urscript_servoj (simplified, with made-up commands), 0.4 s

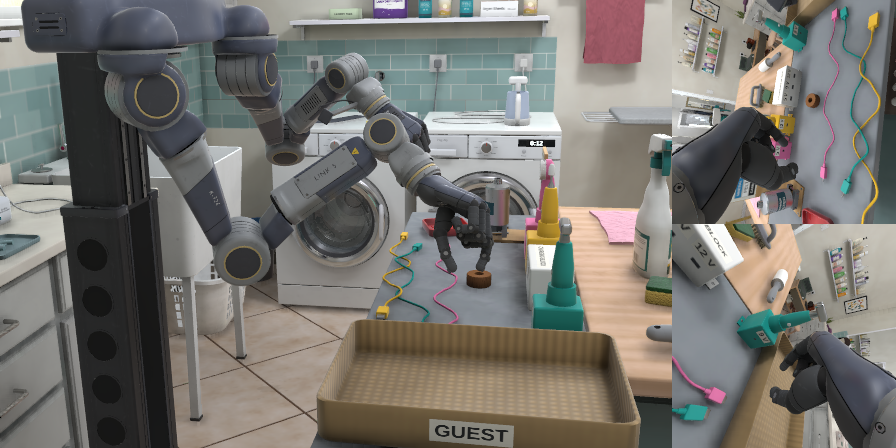R joints -43 30 21 95 -46 -83 -1, 544 -120 132, 12 -48 -87, 99 4 11, 15, tips 15 26 124, 15 68 126, 6 43 74, -9 40 66, -21 39 60. L joints 86 53 -77 134 51 -83 -16, 400 271 188, 27 32 -91, -77 64 0, 15, tips 15 -26 124, 15 -68 125, 6 -44 75, -10 -40 66, -21 -39 59. Torso joints 637. Base. Camera 642 -1280 517, -24 93 -27, 97 24 -2
right: servoj([-0.7497, 0.5321, 0.3596, 1.6506, -0.8054, -1.4537, -0.0138])
right: rq_move(215)
right: set_thumb([0.015, 0.026, 0.124])
right: set_index([0.015, 0.068, 0.126])
right: set_middle([0.006, 0.043, 0.074])
right: set_ring([-0.009, 0.040, 0.066])
right: set_little([-0.021, 0.039, 0.060])
left: servoj([1.5092, 0.9275, -1.3445, 2.3339, 0.8848, -1.4401, -0.2800])
left: rq_move(215)
left: set_thumb([0.015, -0.026, 0.124])
left: set_index([0.015, -0.068, 0.125])
left: set_middle([0.006, -0.044, 0.075])
left: set_ring([-0.010, -0.040, 0.066])
left: set_little([-0.021, -0.039, 0.059])
set_torso([0.637])
set_base([0.000, 0.000, 0.0000])

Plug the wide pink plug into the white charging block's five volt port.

right: servoj([-0.9008, 0.4799, 0.4367, 1.6237, -0.9090, -1.4334, -0.0955])
right: set_thumb([0.016, 0.025, 0.124])
right: set_ring([-0.010, 0.041, 0.066])
left: servoj([1.5086, 0.9273, -1.3451, 2.3337, 0.8838, -1.4396, -0.2799])
left: set_little([-0.020, -0.039, 0.060])
